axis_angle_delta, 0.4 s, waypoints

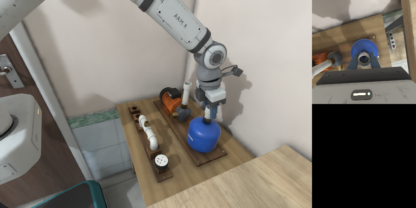R 713 -249 186, 24 -9 -97, -36 -93 0, 33. Base. Camera 312 -488 514, 45 69 -57, 84 -54 1

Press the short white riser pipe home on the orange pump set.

position: 0.0 0.0 0.3; rotation: 0.31 0.95 0.04 1.1; gripper: 0.0
base: 0.0 0.0 0.0
